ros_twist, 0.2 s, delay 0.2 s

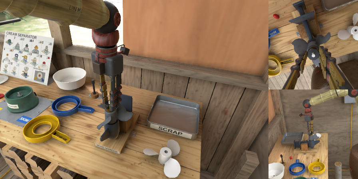R 541 -203 215, 0 0 -100, -58 -81 0, 36. Camera 71 -291 579, 83 0 -55, 2 -100 3

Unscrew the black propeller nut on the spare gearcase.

twist: {linear: {x: 0.000, y: 0.000, z: 0.000}, angular: {x: 0.00, y: 0.00, z: -0.07}}
gripper: {position: 0.046}
